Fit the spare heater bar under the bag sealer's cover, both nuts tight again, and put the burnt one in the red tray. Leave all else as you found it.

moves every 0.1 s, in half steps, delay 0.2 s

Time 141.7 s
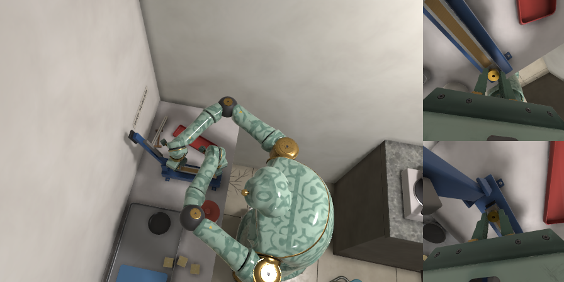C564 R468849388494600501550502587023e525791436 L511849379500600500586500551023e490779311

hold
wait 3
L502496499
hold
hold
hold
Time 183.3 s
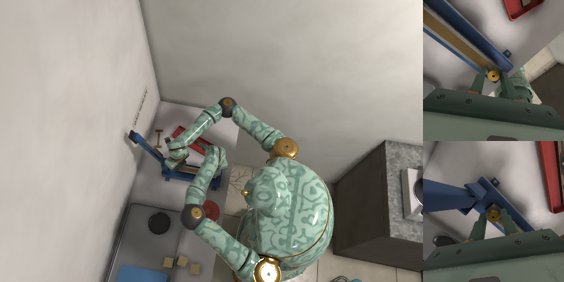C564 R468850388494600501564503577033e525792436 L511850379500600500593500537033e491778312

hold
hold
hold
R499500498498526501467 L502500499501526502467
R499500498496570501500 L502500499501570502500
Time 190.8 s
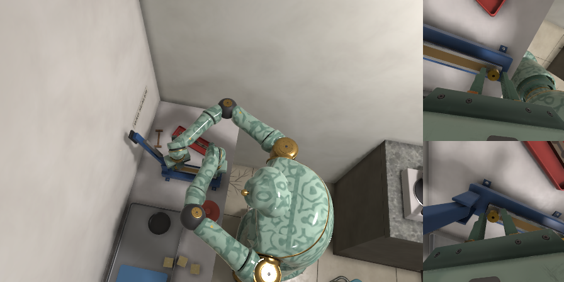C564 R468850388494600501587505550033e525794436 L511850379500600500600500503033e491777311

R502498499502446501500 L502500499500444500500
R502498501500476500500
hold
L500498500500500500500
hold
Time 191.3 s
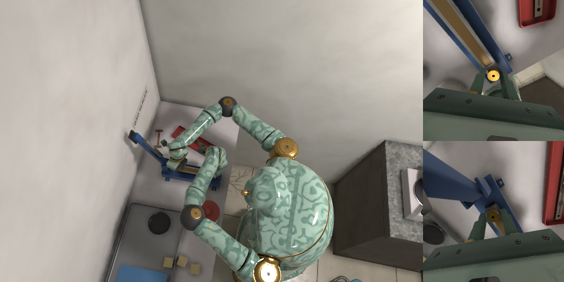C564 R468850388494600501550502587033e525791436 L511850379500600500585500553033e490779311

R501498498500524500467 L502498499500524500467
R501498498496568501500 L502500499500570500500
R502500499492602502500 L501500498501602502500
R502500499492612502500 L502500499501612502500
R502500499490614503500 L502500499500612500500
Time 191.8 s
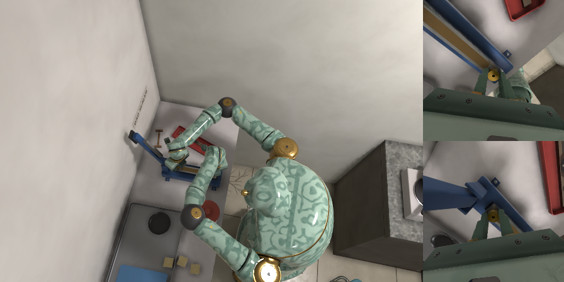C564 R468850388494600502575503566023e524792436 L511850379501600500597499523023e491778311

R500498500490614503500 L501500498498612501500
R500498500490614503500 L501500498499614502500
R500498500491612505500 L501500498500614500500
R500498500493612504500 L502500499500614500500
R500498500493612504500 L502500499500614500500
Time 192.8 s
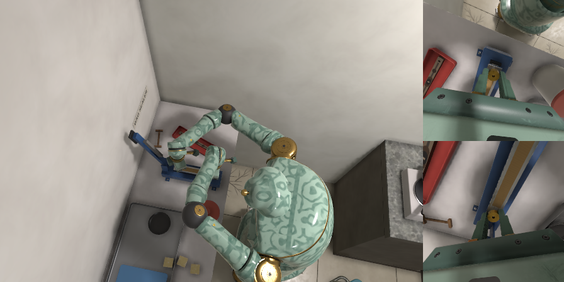C564 R468850388494600501537503407024e525805435 L511850379500600500489500401023e493774312

R502500499508388498500 L502498499500388500500
R500498500508386500500 L500498500500386500500
R502498499508388500500 L500500500500386500500
R502498499508386498500 L500500500501384502500
R502498499508386498500 L500498500501388502500
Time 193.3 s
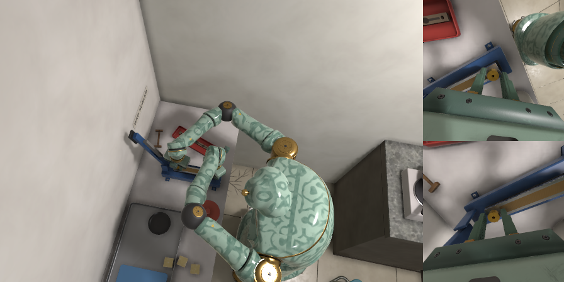C564 R468851388494600502595507469032e525799436 L511850379501600500569499428032e492776312

R500498500508388498500 L502498499500388500500
R500498500508388498500 L502498499500386500500
R501498498506398500500 L500500500500398500500
R501498498504418501500 L500500500500418500500
R502500499502472499468 L502498499500470500468
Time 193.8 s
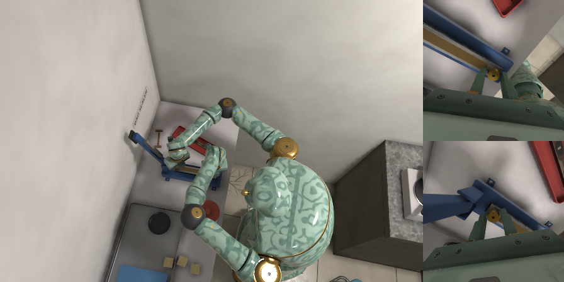C564 R468850388494600502575503566032e524793436 L511850379500600500597500523032e491778312

R500498500498544501500 L502498499500544500500
R500498500494594502500 L502498499500596500500
R500498500490612503500 L502498499501612502500
R500498500490614503500 L502498499500614500500
R500498500490614503500 L502498499500614500500
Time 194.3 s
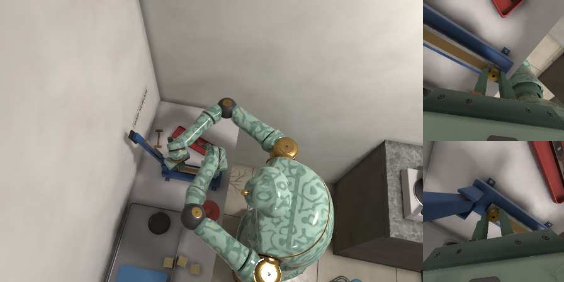C564 R468850388494600503587504550023e524792435 L511850379500600500600500503023e491778312

R500498500491614505500 L502498499500614500500
R500498500491614507500 L502498499500616500500
R500498500493614506500 L502498499500614500500
R500498500493614504500 L502498499500612500500
R500498500493602504500 L502498499500602500500
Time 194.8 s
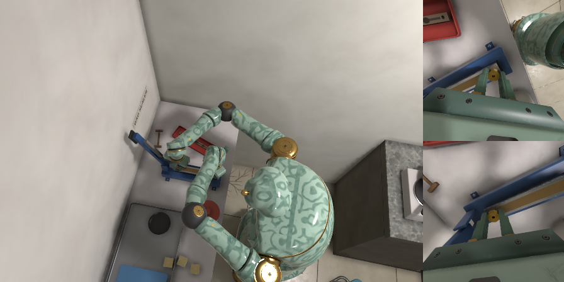C564 R468851388495600501586505450024e524799435 L511850379500600500552500415023e492775312

R500498500495580504500 L502498499500582500500
R500498500499528502510 L501498498500530500510
R500498500504456501509 L501498498500456500509
R500498500506404500500 L502500499500404500500
R500500500508388498500 L502500499500388500500e493516498
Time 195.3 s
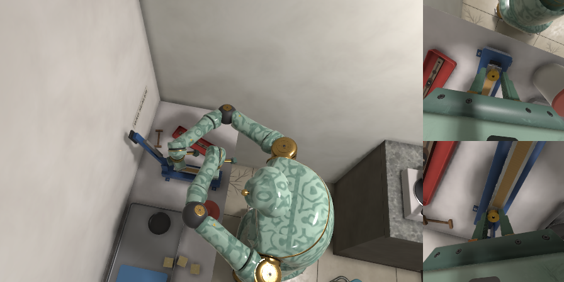C564 R468851388494600501543504410033e525804435 L511850379500600500496500400033e493774312

R502500499508386498500 L500498500500386500500
R502498499508386500500 L500498500500386500500
R502498499508386500500 L500498500500386500500
R502498499508386500500 L502500499501386502500
R499498498508386498500 L500500500501386502500
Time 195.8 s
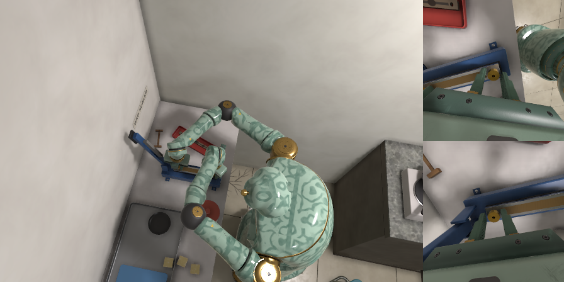C564 R468851388494600501599507489032e525798436 L511850379500600500583499444032e491776312

R502498499508388498500 L502498499500386500500
R502498499506398498500 L502498499500398500500
R502498499506418500500 L502500499500418500500
R500498500502472501468 L500500500500470500467
R502498499496544501500 L499498498500544500500
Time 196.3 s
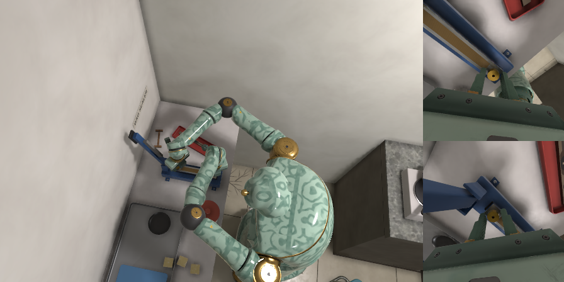C564 R468851388494600501564503577032e524792436 L511850379500600500593500538032e491778312

R502500499494594500500 L502498499500596500500
R500500500492612502500 L502498499500614500500
R500500500490616503500 L502498499500616500500
R500500500490616503500 L502498499500614500500
R500500500491614505500 L502498499500612500500
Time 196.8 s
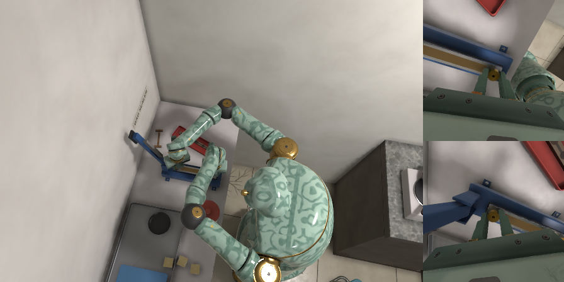C564 R468851388495600503595504531024e524794436 L511850379500600500598500482023e491777312

R500500500491614507500e505522503 L502498499500614500500
R500500500493612506500 L502498499500614500500
R500500500493612504500 L502498499500614500500
R500500500493602504500 L502498499500602500500
R500498500495584504500 L502498499500582500500
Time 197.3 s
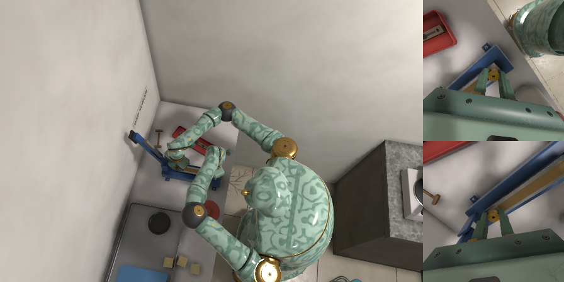C564 R468851388495600502574505433024e524800435 L511850379500600500534500406023e492775312

R500498500498530501510 L502498499500528500510
R500498500502456499509 L502498499500458500509
R502500499506404500500 L502498499500406500500
R502498499508388500500 L501498498502388499500
R502498499508388500500 L501498498502386499500
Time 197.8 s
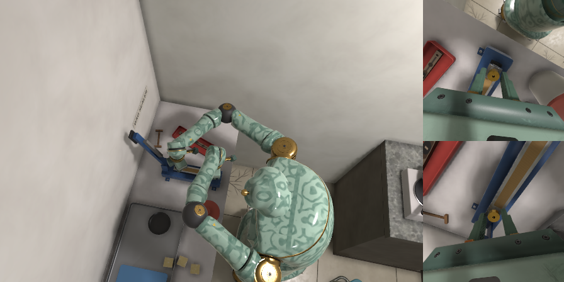C564 R468851388494600501559504419033e525803435 L511850379500600500514500401032e493774312

R500498500508388498500 L500500500500388500500e495512497
R500498500508386498500 L501500502500386500500
R502498499508388500500 L500500500500386500500
R502498499508388500500 L499498498500388500500
R502498499508386500500 L502498499500386500500
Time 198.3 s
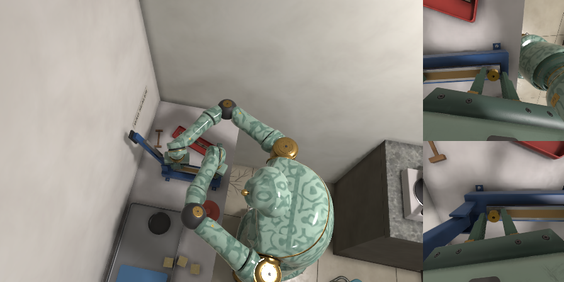C564 R468851388494600501599506510033e525796436 L511851379500600500593500462032e491776312

R499500498506398498500 L502498499500398500500
R502500499506418498500 L502500499500418500500
R502498499504446499500 L500500500500446500500
R502498499502476499500 L502498499500474500500
R500498500500494500500
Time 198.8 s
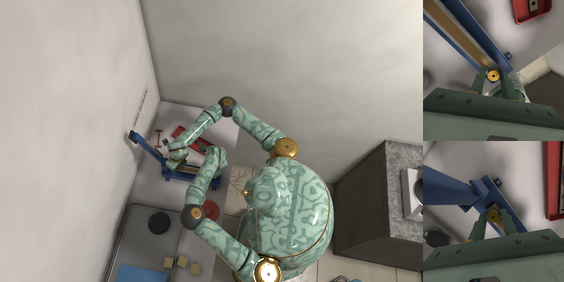C564 R468851388494600502555502584033e524790436 L511851379500600500588500548032e491778311

hold
hold
R502498499498526501467 L500500500500526500467
R502498499496570501500 L500500500500570500500
R502500499494602502500 L502500499501602502500
R502500499492612502500 L501498498501612502500
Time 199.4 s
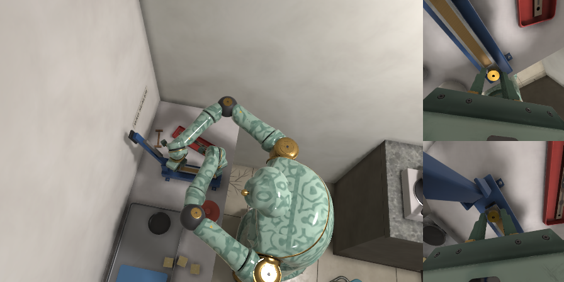C564 R468851388494600501555502583024e524790436 L511850379500600500588500548032e491778311

R502500499490612503500 L501498498500612500500
R502500499491612505500 L502498499500614500500
R500500500491614505500 L502498499500614500500
R500500500491614505500 L502498499501614502500
R500498500493612504500 L502498499501614502500
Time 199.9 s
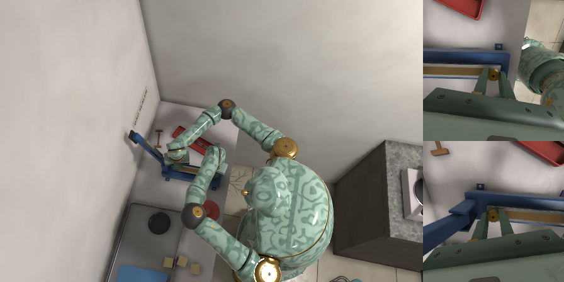C564 R468851388495600502600505500024e524795435 L511850379500600500588500453023e492776312

R500498500493612504500 L502498499500612500500
R500498500493602504500 L502498499500602500500
R500498500494582502500 L502498499500582500500
R500498500498530501510 L501498498500530500510
R500498500502458501509 L501498498500456500509
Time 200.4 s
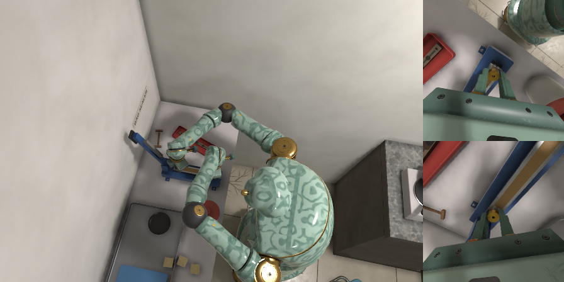C564 R468851388494600501553504415024e525803435 L511850379500600500507500400023e493774312

R502500499506406500500 L502498499500406500500e495510497
R502500499508388498500 L502500499500388500500
R500500500508384498500 L500500500500384500500
R500498500508386500500 L500498500500386500500
R502498499508388500500 L502498499500386500500
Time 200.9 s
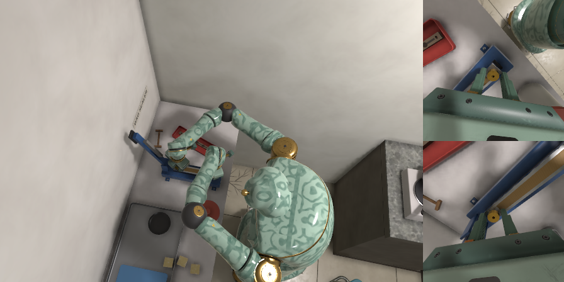C564 R468851388494600501581506441033e525800436 L511850379500600500544500410032e492775312

R502498499508388498500 L502500499500388500500
R501498498508386498500 L500500500500386500500
R501498498508386500500 L500498500500386500500
R502498499506400500500 L502498499500398500500
R502498499506418498500 L501498498500418500500
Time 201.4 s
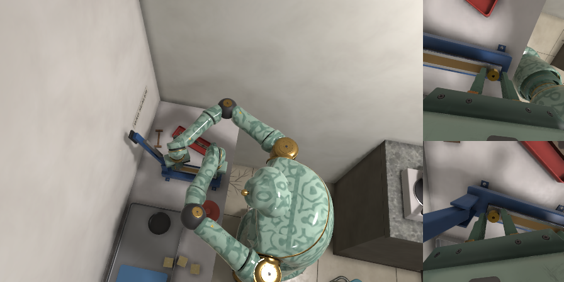C564 R468851388494600501591505541033e524793436 L511851379501600500600499493032e491777312

R500498500502470499467 L500500500500472500468
R500498500496544501500 L500500500501544502500
R501500502494596502500 L500500500501594502500
R500500500492612502500 L500500500498612501500
R500500500492612502500 L502500499498614501500
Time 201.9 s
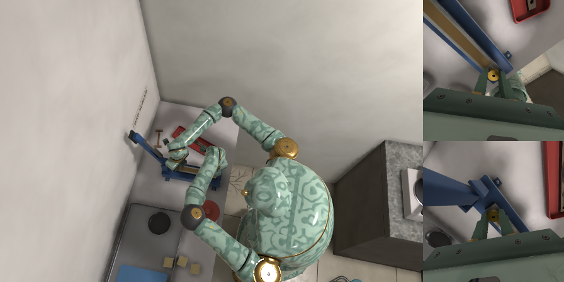C564 R468851388494600501568503573024e524791436 L511850379500600501594499533023e491778311

R500500500491614505500 L502500499501614502500
R500500500491614505500 L502500499502614499500
R500500500493612504500 L502500499500614500500
R500500500493612504500 L502500499500612500500
R500500500493614504500 L502500499500612500500
